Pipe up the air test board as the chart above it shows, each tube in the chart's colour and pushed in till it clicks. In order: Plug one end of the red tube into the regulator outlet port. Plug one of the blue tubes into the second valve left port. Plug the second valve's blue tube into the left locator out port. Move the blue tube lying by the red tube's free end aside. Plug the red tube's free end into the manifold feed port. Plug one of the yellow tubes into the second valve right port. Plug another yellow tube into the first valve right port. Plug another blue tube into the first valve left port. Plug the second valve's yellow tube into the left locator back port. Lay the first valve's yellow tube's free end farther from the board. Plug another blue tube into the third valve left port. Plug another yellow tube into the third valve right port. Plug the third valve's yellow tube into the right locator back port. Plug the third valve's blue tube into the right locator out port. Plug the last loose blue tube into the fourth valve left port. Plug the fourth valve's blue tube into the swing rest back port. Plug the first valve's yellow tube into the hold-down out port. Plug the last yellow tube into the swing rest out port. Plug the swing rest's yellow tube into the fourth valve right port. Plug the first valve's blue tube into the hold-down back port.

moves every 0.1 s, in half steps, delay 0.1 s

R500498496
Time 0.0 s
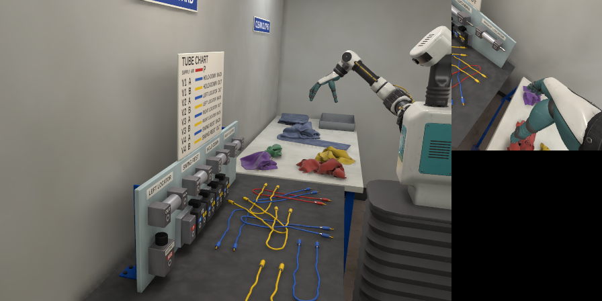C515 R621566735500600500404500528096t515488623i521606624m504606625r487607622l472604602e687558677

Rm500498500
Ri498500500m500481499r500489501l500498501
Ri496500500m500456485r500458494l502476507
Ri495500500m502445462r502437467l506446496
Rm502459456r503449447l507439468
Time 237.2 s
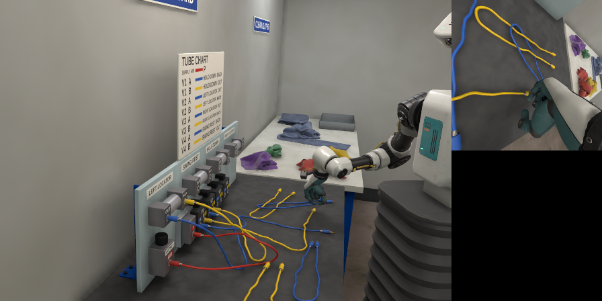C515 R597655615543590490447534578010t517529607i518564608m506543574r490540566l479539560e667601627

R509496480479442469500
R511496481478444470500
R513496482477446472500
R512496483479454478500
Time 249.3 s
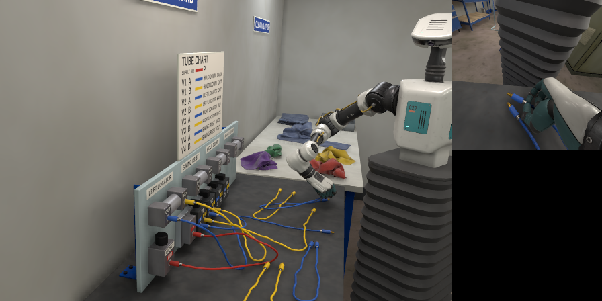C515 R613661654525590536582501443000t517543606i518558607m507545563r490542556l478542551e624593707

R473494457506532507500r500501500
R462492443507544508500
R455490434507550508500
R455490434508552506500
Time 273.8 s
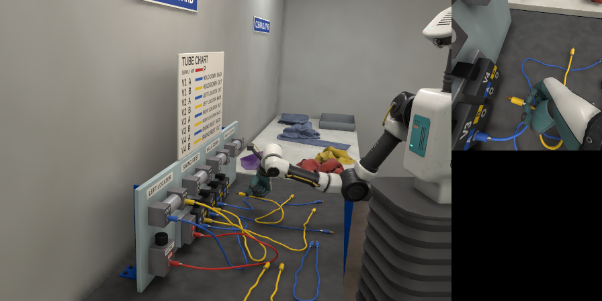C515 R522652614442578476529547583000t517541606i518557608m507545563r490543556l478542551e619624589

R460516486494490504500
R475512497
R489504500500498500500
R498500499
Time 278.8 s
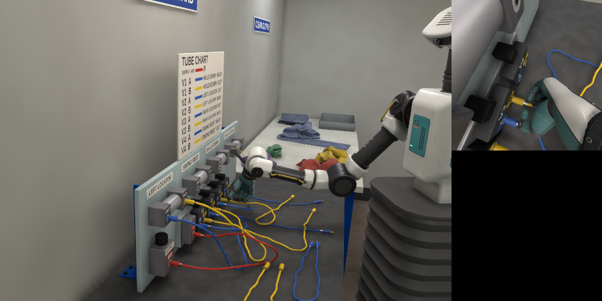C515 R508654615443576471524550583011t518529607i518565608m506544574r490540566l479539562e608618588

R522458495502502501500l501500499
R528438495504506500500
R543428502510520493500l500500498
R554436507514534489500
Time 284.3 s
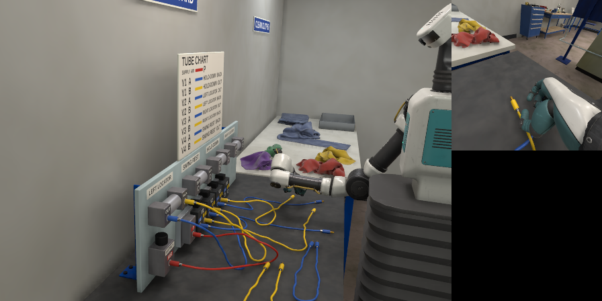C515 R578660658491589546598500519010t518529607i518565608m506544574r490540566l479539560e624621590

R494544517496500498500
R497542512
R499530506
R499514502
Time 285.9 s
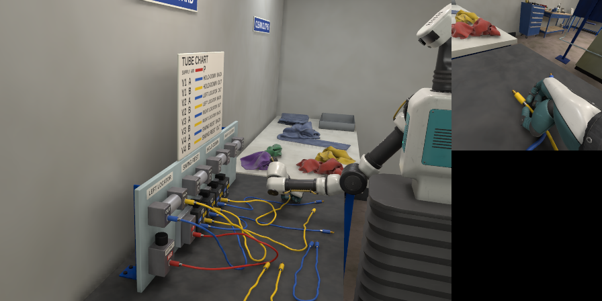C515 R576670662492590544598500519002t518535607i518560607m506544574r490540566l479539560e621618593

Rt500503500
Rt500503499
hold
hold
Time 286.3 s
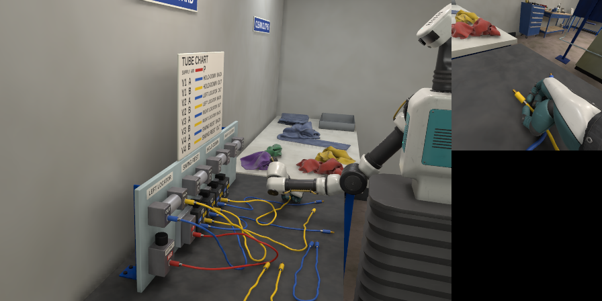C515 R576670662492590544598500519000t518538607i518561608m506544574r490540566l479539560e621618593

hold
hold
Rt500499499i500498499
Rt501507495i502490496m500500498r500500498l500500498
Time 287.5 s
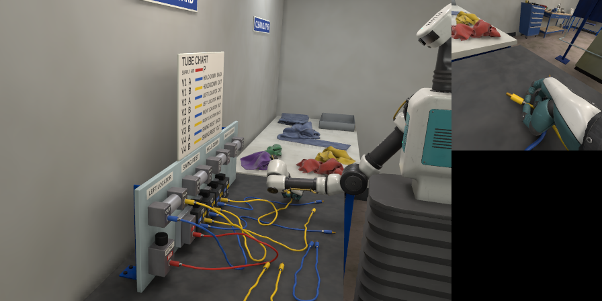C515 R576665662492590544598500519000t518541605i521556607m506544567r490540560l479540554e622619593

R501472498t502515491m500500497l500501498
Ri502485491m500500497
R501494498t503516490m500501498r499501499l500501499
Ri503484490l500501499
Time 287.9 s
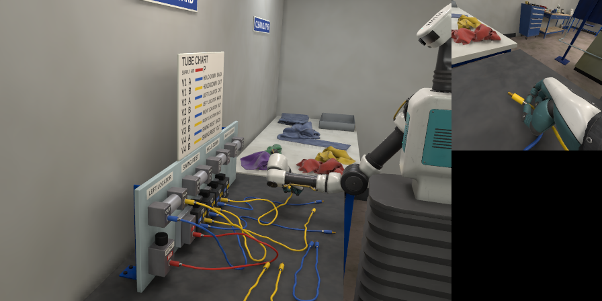C515 R576661662492590544598500519000t517541605i519556607m506544563r490541557l478541552e622619593

Rt503517489r500501499
Ri503483489r500501499
Rt503518488
R498488505500494500500i504482488r500501499
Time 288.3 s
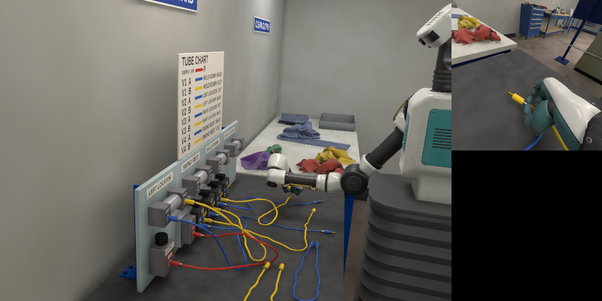C515 R576661662492590544598500519000t517541605i519556607m506545563r490542556l478542551e621619593

R489474519497482501500t504519487
R477456536497468501500
R470442548497456501500t504520486i504481487
R463434552498448499500
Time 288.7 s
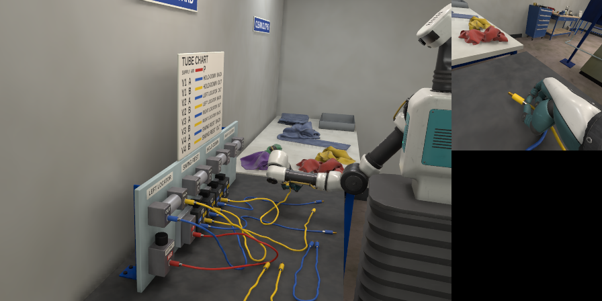C515 R572654668483590540593500538000t517541605i519556607m506545563r490543556l478542551e622618596

R463432552498446499500t504520485i504480486
R464430550500446500500t504522484i504479485
R465428548500446500500
R465430543498446499500t504523483i504479484
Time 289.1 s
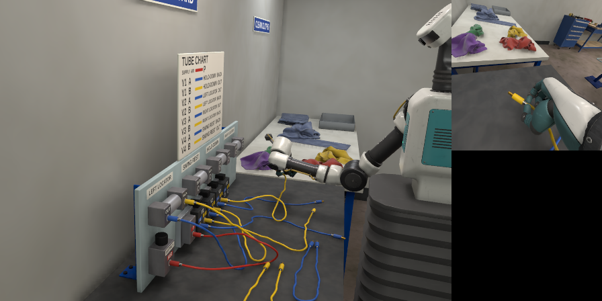C515 R564641679471591530573500569000t517541605i519556607m506545563r490543556l478542551e624617603

R464432541498446499500
R462434540501446498500
R460434539501446498500
R459436536499446497500
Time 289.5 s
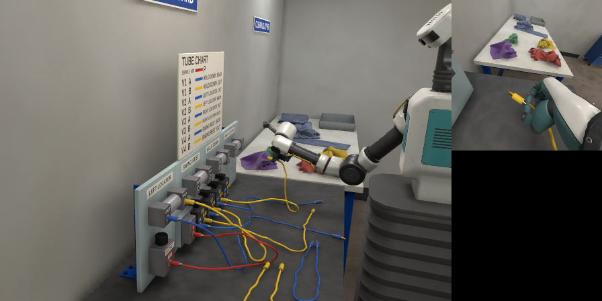C515 R557631686464592519547500588000t517542605i519556607m506545563r490543556l478542551e625612611

R456440535499446497500
R452454529501454498500
R448476523500470500500
R457492513500484500500
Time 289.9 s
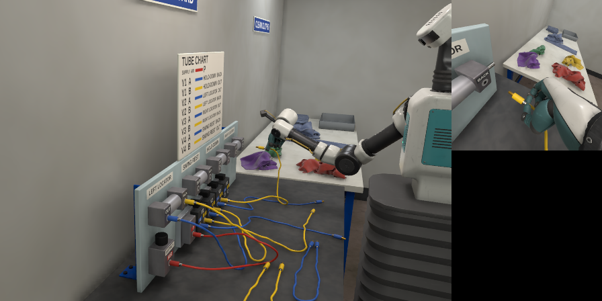C515 R547621692462592506515500599000t517542605i519556607m506545563r490543556l478542551e620605618

R469498506i505478484
R487498501502498501500
R496496498
R502498496
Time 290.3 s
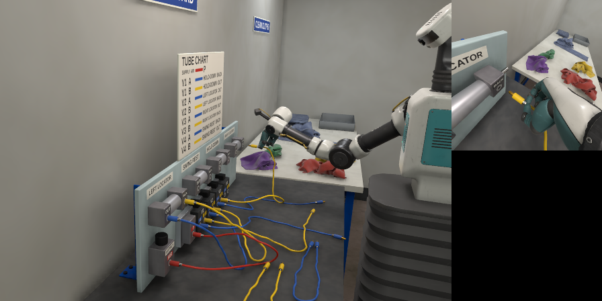C515 R542621694462592504510500600000t517542605i519556607m506545563r490543556l478542551e617602618

hold
hold
hold
hold
R493496497
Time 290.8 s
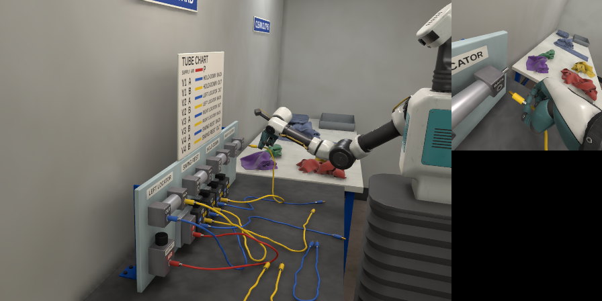C515 R542621694462592504510500599000t517542605i519556607m506545563r490543556l478542551e617602617

R484494497
R477494496
R479496497
R485496500
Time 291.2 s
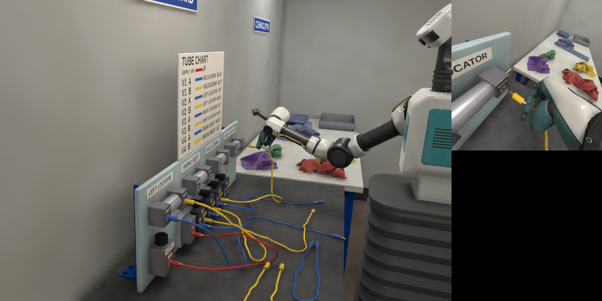C515 R538621694462592504510500600000t517542605i519556607m506545563r490543556l478542551e613599616

R487494501
R489494500
R492496499
R491496500
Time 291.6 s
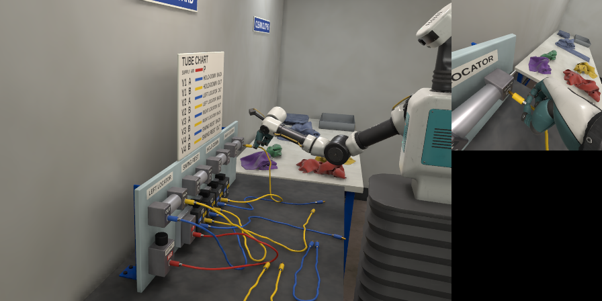C515 R535621694462592504510500600000t517542605i519556607m506545563r490543556l478542551e611597616

R493496501
R494496499
R495494498
hold
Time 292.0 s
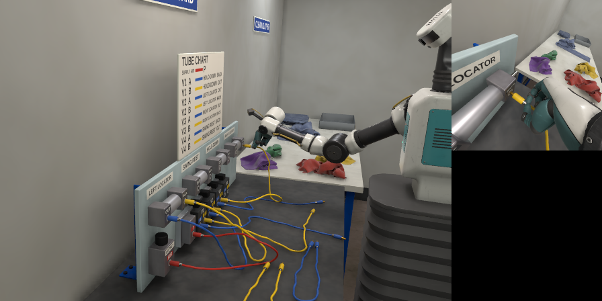C515 R534621695462592504510500599000t517542605i519556607m506545563r490543556l478542551e610596616

hold
hold
R497494501
R497494503
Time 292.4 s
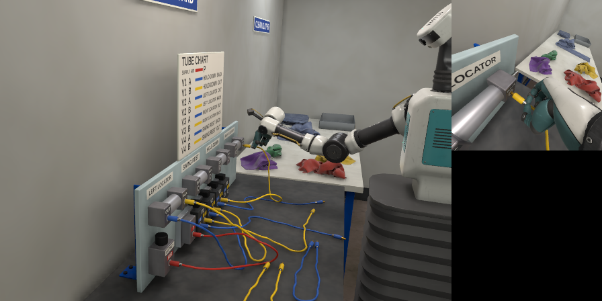C515 R534621695462592504510500599000t517542605i519556607m506545563r490543556l478542551e610596616

R491494505
R487494505
R480496506
R473496505
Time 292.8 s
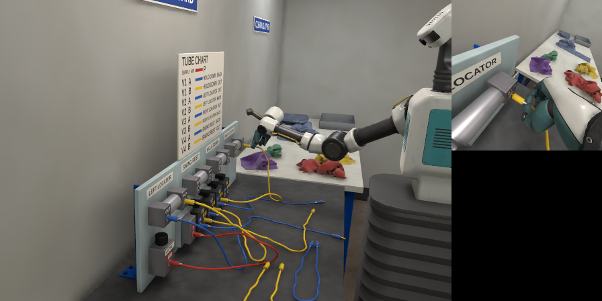C515 R533621696462593504510500599000t517542605i519556607m506545563r490543556l478542551e608593617

R471494502
R470492499
hold
R474490499
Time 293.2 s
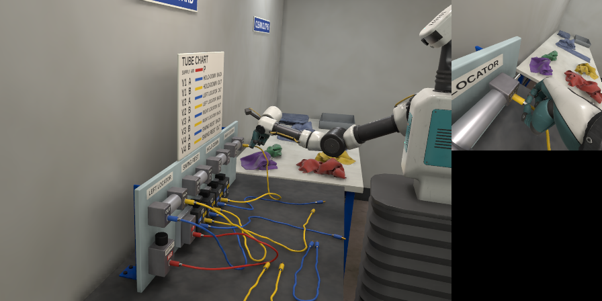C515 R532621697462592504511500599000t517541605i519556607m506545563r490543556l478542551e606590616

R474490499
hold
R483492499
R493492497
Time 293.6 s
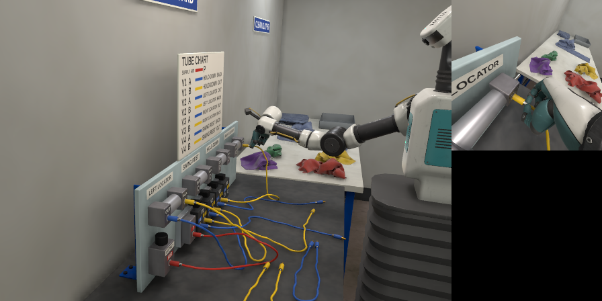C515 R532621697462592504510500599000t517541605i519556607m506545563r490543556l478542551e606590616

R502494496
R507494494
R505494494
hold
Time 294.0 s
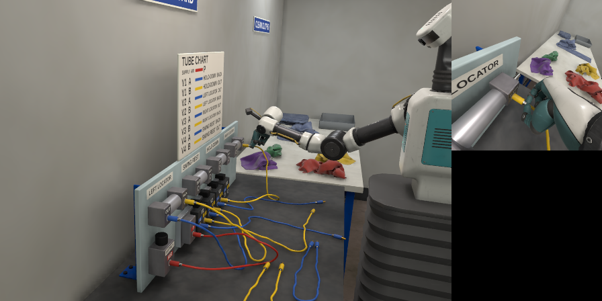C515 R532621696461592504510500600000t517542606i519556607m506545563r490543556l478542551e608594617

R502494495
hold
hold
Rt504520485i505480486m500500501r500500501
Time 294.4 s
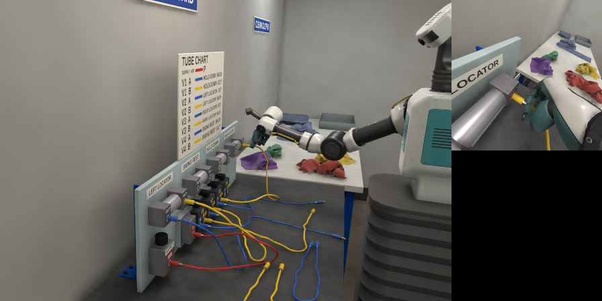C515 R532621696462592504510500600000t517542606i519556607m506545563r490543556l478542551e608594616

R502496496t502509493i502490493m500499505r500499504l501498502
Rt501494500i500503499m500499508r500498509l500499504
R501496498t500488502i499508500m500499505r500499506l500498505
R501494498t500486503i499509501l500499504
Rt499490502m500500502r500500502l500500502
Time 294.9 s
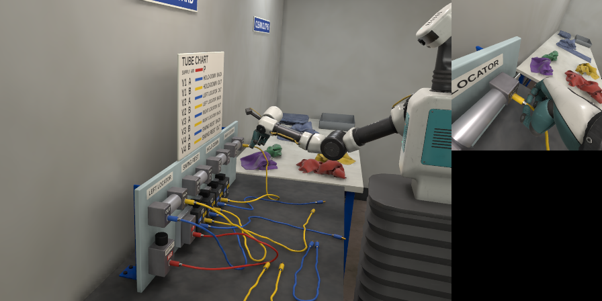C515 R532621696462592504510500600004t518534607i518561607m506544570r490541563l478540556e608593616

R502492496t500497499i500502500l501500502
R503492497t500501498m500500505
R509484495t500502499i500499500r500499501l500500502
R518474495498498499500m500500502r500499501l500500502
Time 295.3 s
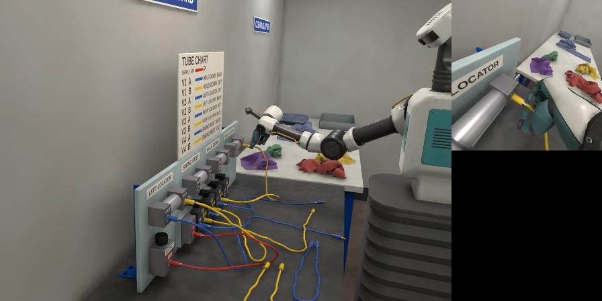C515 R532620696462592504510500600011t517529606i518565607m506543574r490541565l479539558e608593617

R532454493497490497500
R544440489495478491500
R554458483494460484500
R557482480494446480500
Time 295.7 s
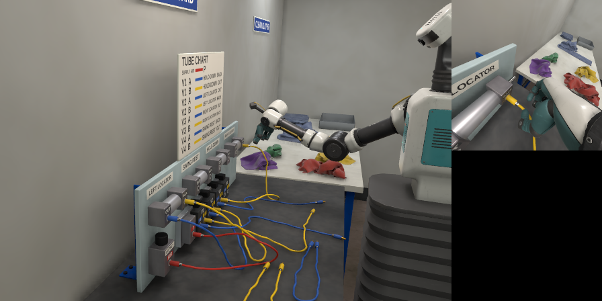C515 R540611694467594496496502600010t517529607i518565608m506543574r490540566l479539560e614595621

R561500477492438479500
R562502475492436479500
R563506472494436480500
R564508470494436480500
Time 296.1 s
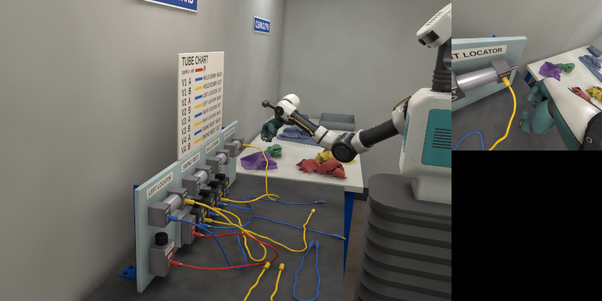C515 R551612690483597483461509592010t517529607i518565608m506543574r490540566l479539560e626598629

R564512470494434480500
R562512469495436482500
R565514468495436482500
R568514467495436482500
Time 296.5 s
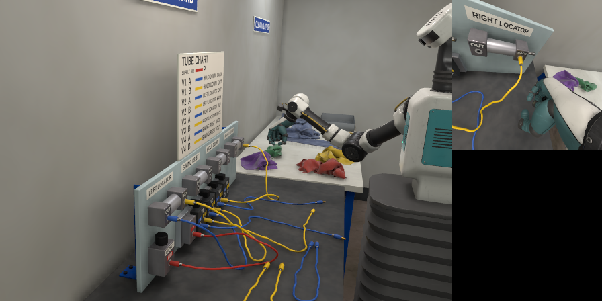C515 R566616683508597478424520562010t517529607i518565608m506543574r490540566l479539560e639598635

R568516467495436482500
R566518466494438484500
R555514470492446488500
R541510477493460490500
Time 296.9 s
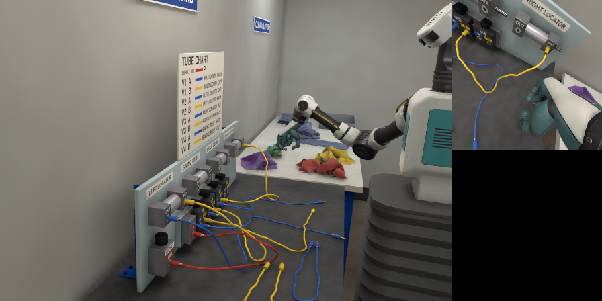C515 R579619678527595482408531525010t517529607i518565608m506543574r490540566l479539560e650596639

R526506486496476494500
R515502491497488497500
R507500494498494499500
hold
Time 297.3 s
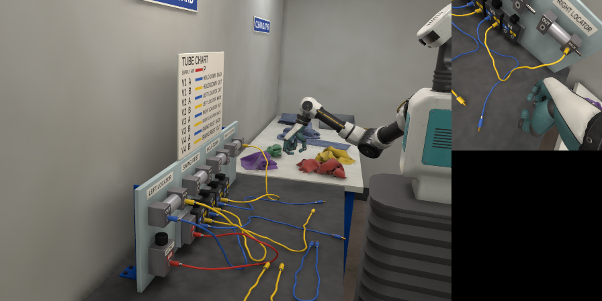C515 R583621676532593483407534514010t517529607i518565608m506543574r490540566l479539560e652596640

hold
hold
B499499503
B496496513
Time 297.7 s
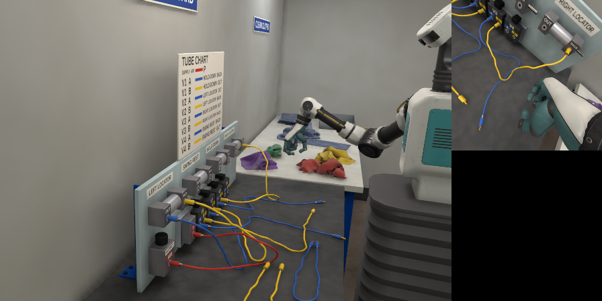C515 R582621676532593484407534512010t517529607i518565608m506543574r490540566l479539560e652596640

B491492528
B486487544
B483483556
B480480565
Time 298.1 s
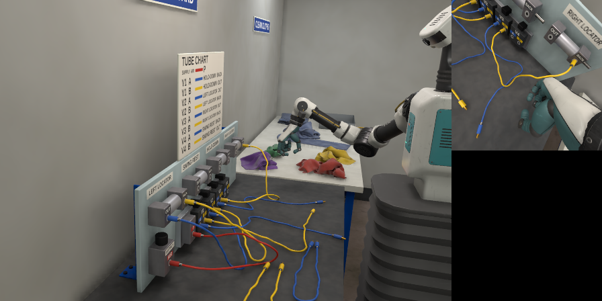C515 R572621670533593487406534502010t517529607i518565608m506543574r490540566l479539560e646595643

B478478570
B478477573
B478477573
B480480567
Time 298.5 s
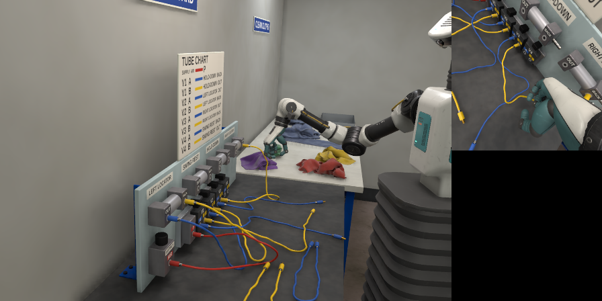C515 R556621657535593494408534482010t517529607i518565608m506543574r490540566l479539560e633595646

B482482560
B485485550
B489489535
B494494520
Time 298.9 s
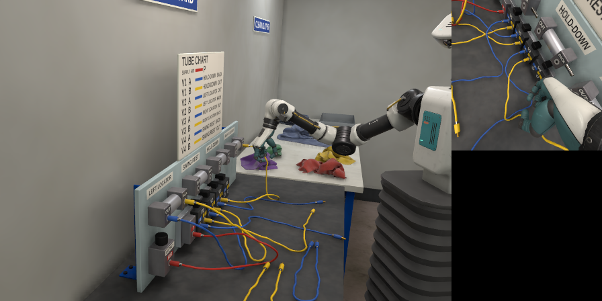C515 R546621645536593500412534468010t517529607i518565608m506543574r490540566l479539560e624596646

hold
hold
hold
hold
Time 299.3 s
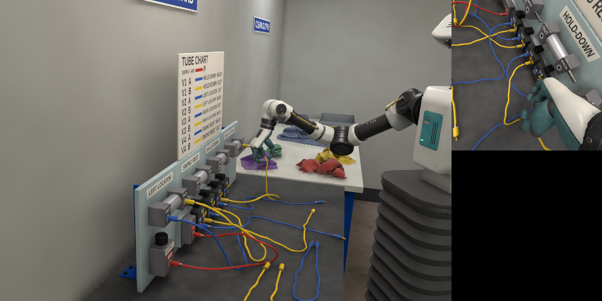C515 R545621644536593500412534467010t517529607i518565608m506543574r490540566l479539560e623596646

hold
hold
hold
hold
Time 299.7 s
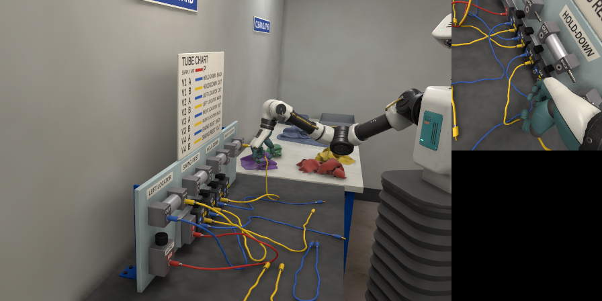C515 R545621645536593500412534467010t517529607i518565608m506543574r490540566l479539560e623596646

hold
R518506499496486498500
R535518500491470496500
R556528503484454493500
R569534503480446491500
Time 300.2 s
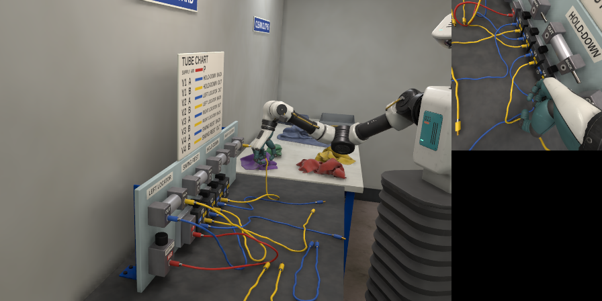C515 R550624645537593502418534455010t517529607i518565608m506543574r490540566l479539560e627594650

R579536505477442492500
R584538503475440493500
R588536505474440495500
R592536505472442494500
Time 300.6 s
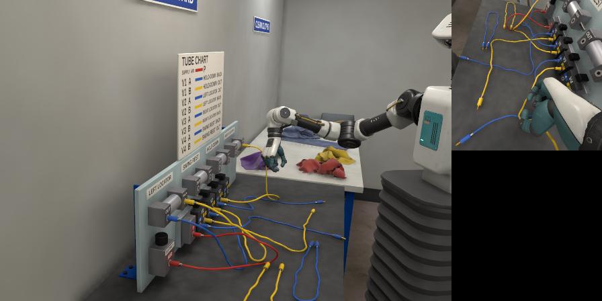C515 R567633646541591503449526418010t517529607i518565608m506543574r490540566l479539560e636589658

R600544508469442495500
R606556513469446495500
R605570519471454496500
R599578523474464495500
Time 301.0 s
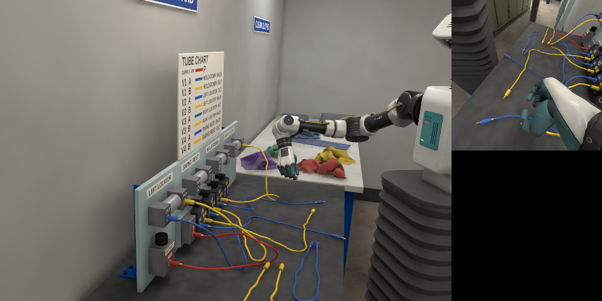C515 R587644649543590501483509402010t517529607i518565608m506543574r490540566l479539560e645586662

R573574518482476496500
R546564510489488500500
R522542501
R509524500
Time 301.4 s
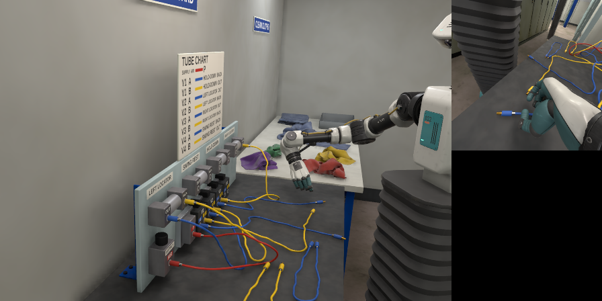C515 R598657652544590497494500400010t517529607i518565608m506543574r490540566l479539560e648591661

R503508497
hold
R501498498
hold
